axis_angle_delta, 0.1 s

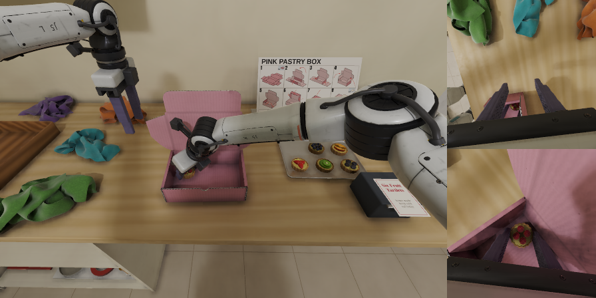R 560 128 21, 33 34 -88, 72 -69 0, 54. L 610 274 184, 1 4 -100, 100 -1 1, 64. Base. Camera 153 1 506, 73 1 -69, 1 -100 0

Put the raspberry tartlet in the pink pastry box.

right position: 0.0 0.0 -0.1; rotation: 0.50 -0.85 0.20 0.1; gripper: 6.6
base: 0.0 0.0 0.0
